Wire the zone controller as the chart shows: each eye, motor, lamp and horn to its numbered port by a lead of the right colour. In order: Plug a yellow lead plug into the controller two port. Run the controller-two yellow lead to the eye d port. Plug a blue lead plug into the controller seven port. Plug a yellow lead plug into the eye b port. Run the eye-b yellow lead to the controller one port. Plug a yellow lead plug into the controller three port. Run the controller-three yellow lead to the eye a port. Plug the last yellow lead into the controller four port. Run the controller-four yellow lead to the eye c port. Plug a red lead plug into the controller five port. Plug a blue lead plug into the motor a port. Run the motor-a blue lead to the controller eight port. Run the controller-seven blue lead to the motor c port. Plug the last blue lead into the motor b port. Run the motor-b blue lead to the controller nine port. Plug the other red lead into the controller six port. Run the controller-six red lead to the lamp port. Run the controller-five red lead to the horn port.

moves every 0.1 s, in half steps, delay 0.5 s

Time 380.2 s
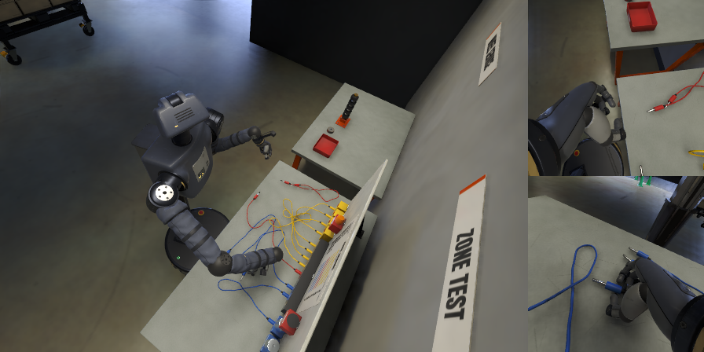C555 R508828326483591463409500541014t517527606i517568608m506543574r490540566l478539559e481743313 L537793486530579447466457417014t517473607i517433608m506456574r490460566l479461559e447790496

Rt500502500i500499500
Rt501503498i501496498r500500499
Rt500507496i501493495m500500497r500500497l501500497
Rt501510494i502489493
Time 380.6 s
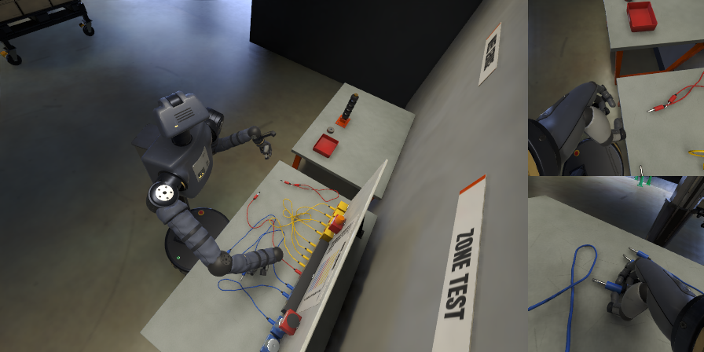C555 R508828326483591463409500541006t517531606i518562608m506543574r490540566l478539559e481743313 L537793486530579447466457417014t517473607i517433608m506456574r490460566l479461559e447790496

Ri502490494m500500497r500500497
Rt501510496i502489495m500500497r500500497l501500497
Rm500500497
Rm500500497r500500497
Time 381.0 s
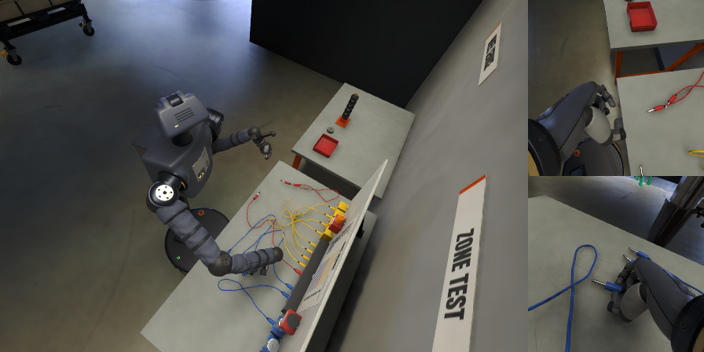C555 R508828326483591463409500541004t518532606i518559608m506543574r490540565l478539559e481743313 L537793486530579447466457417014t517473607i517433608m506456574r490460566l479461559e447790496

Rt501510495m500500497r500501497l500500498
R500496500
R500490500m500500497r500501497l500501498
R499480499499502499500
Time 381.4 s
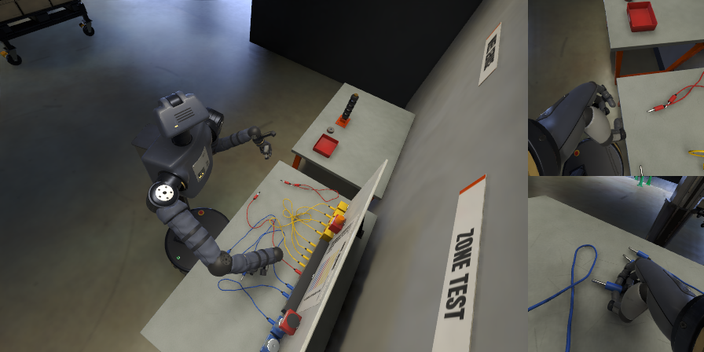C555 R508828326483591463409500541002t518534606i518558607m506543569r490540561l479539555e481743313 L537793486530579447466457417014t517473607i517433608m506456574r490460566l479461559e447790496

R494468494500508497500
R489460489500518497500m500501498r499501499l500501499e483472466
R482458482497530497500
R476458476494542494500
